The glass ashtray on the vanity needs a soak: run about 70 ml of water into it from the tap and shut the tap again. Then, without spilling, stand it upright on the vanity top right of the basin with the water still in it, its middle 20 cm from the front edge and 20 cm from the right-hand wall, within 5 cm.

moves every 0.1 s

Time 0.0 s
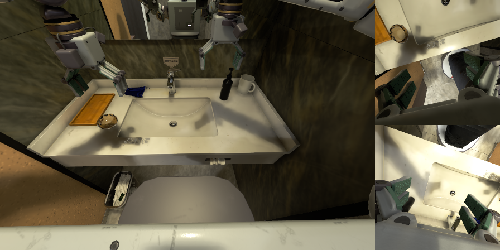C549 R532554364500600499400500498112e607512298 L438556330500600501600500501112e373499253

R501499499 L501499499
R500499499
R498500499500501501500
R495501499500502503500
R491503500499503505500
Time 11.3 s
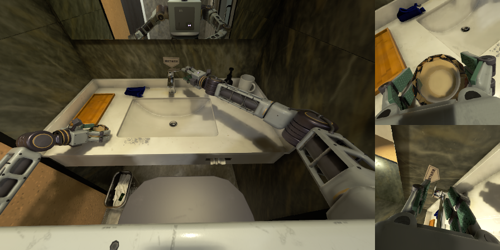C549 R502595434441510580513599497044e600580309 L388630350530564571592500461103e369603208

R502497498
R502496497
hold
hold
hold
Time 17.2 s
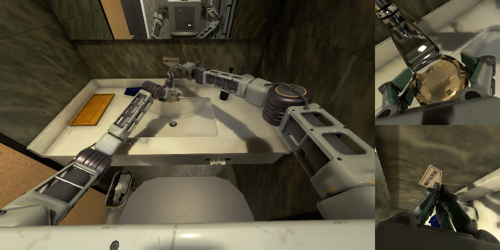C549 R489593449443520580526596494005e576561318 L476625423530564570592500461103e416610293

hold
hold
R499499498
hold
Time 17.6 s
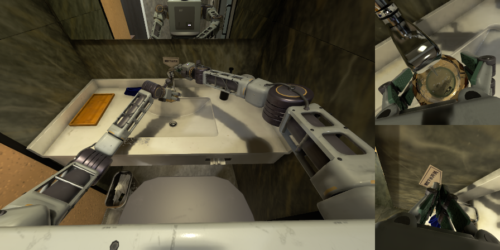C549 R489593448443520580526597494005e576561318 L476625422530564570592500461103e416610293

hold
hold
hold
hold
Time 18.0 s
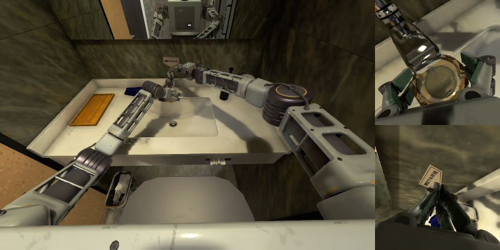C549 R489593448443520580526597494005e576561318 L476625422530564570592500461103e416610293

hold
hold
hold
hold
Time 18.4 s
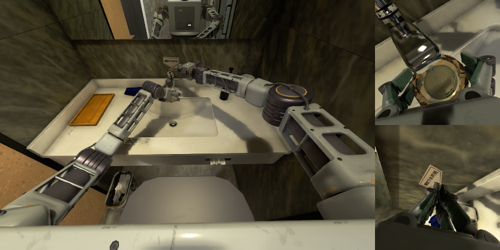C549 R489593448443520580526596494005e576561318 L476625422530564570592500461103e416610293

hold
hold
hold
hold
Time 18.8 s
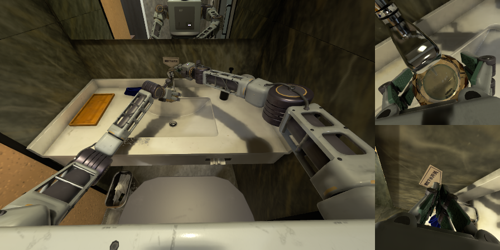C549 R489593448443520580526596494005e576561318 L476625422530564570592500461103e416610293

hold
hold
hold
hold
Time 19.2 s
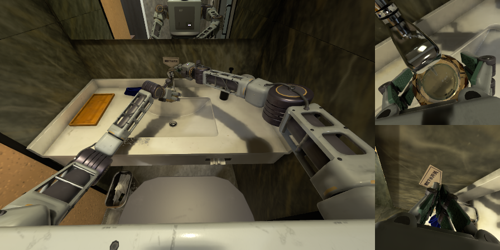C549 R489593448443520580526596494005e576561318 L476625422530564570592500461103e416610293

hold
hold
hold
hold
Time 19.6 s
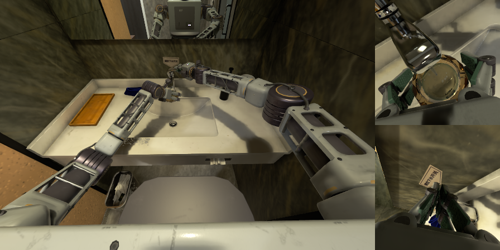C549 R489593448443520580526596494005e576561318 L476625422530564570592500461103e416610293

hold
hold
hold
hold
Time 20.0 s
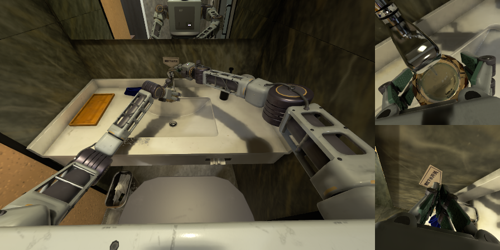C549 R489593448443520580526596494005e576561318 L476625422530564570592500461103e416610293

hold
hold
hold
hold
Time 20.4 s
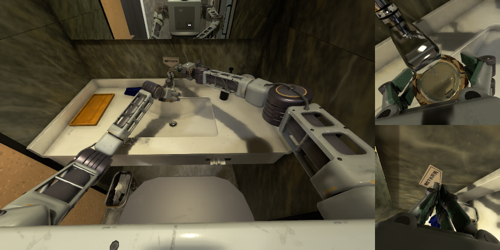C549 R489593448443520580526596494005e576561318 L476625422530564570592500461103e416610293

hold
hold
hold
hold
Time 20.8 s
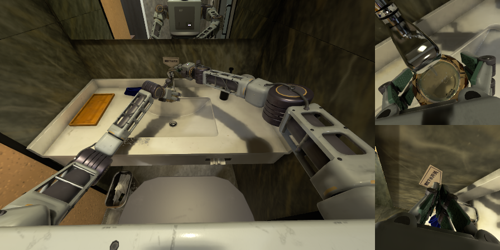C549 R489593448443520580526596494005e576561318 L476625422530564570592500461103e416610293

R499502497501499503500
R500504497502499507500
R501506497502499510500
R502507497502500510500
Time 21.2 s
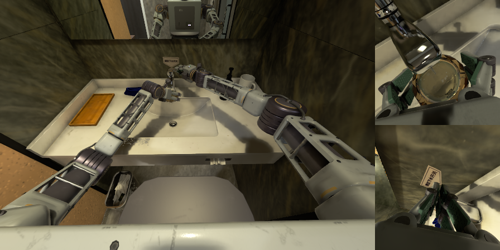C549 R489595448441511580515599497005e577571317 L476625422530564570592500461103e416610292

R502507497502500509500
R501504498501500505500
R501504498501500503500 L499497499
hold
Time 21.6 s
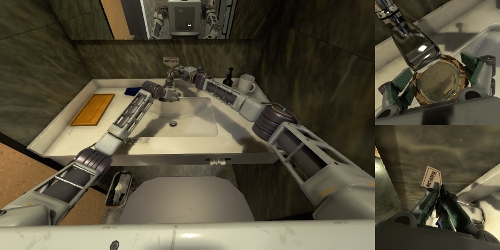C549 R490595449441507580510599498005e575579316 L476625423530564571592500461103e416611293

hold
R501504498500499502530 L501497498
R502503498 L501497495
R502502497 L503498488
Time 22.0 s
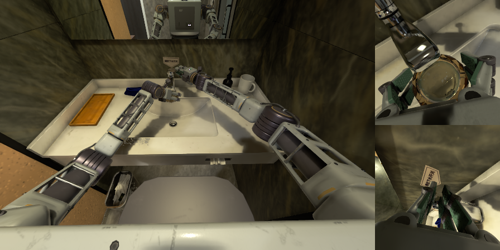C549 R490597448440508580510599498025e575579315 L476625421530564570592500461104e416611292

R503496496 L505497481500501500500
R505493493 L512495473500502500500
R507494490 L518495467500503500500
R509493485 L527496464500504500500
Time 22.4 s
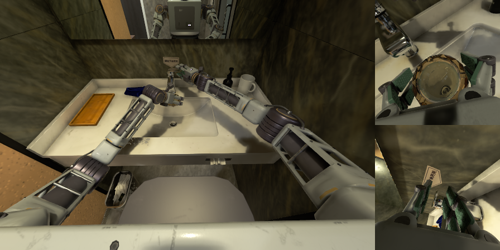C549 R492595445440507580509600498036e580580314 L482624410532564570591500458103e413615287

R511491482 L535497465500506500500
R511487480499500500500 L545497469500508500500
R508483480498500500500 L550497474500509500500
R499475484496500500500 L553498477499510500500
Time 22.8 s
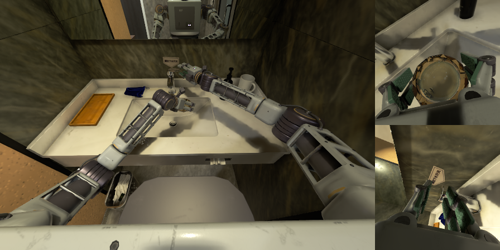C549 R495590438440508580509600496036e592578312 L501624398540564566585501448103e417619285

R490470489495500499500 L553498480499510500500
R485465492495500499500e498456509 L553497482500510500500
R486467492495500499500e494458508 L553496482500510500500
R487470493495500499500 L553496482500510499500
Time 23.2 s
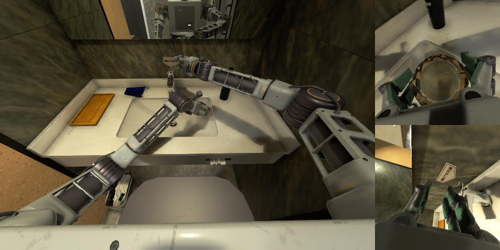C549 R490577435441515579510599489036e594563315 L524625390549565558577500436103e427619288

R488470493495500499500 L554496482500510499500
R490480494496500499500 L553499482500510500500
R493484496497500500500 L553497483500510500500
R497492498 L552497482500510500500
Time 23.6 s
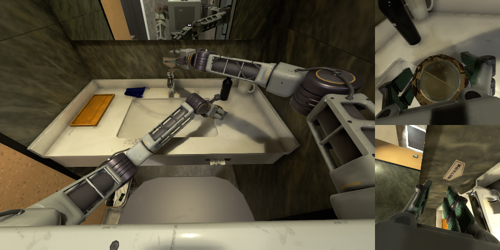C549 R486570433441519578510598483036e591549316 L548625384557565550566500425103e439617291

L553497482500510500500
L552496483500510500500
L550497483500510499500
L544498484500509499500
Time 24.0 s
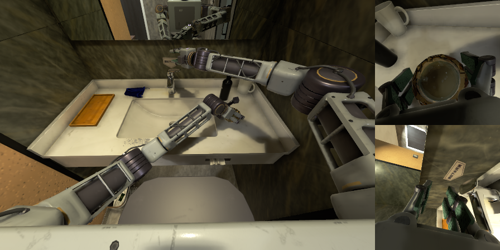C549 R486569433441519578510598483036e591547316 L570626377564565541554500416103e453612294

L537501486500507500500
L527502490501505500500
R498498498 L517505492500504500500
L508507495
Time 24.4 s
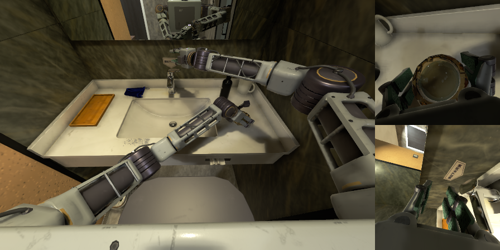C549 R486569433441519578510598483036e590547316 L581628373567565536548500412103e461609294

L502506498
R499499498 L500504499
L500501499
L499500498
